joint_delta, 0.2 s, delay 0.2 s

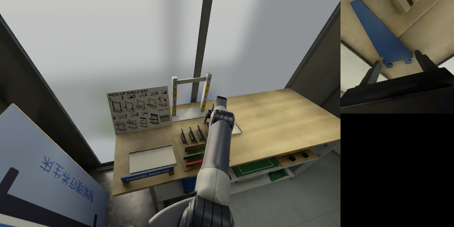R joints 39 88 18 4 72 -9, 610 -418 8, 9 2 -100, 50 86 6, 86. Torso joints 579. Base. Camera 20 124 783, 70 -25 -67, -33 -94 0

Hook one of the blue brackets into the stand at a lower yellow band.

R502498507506494497451
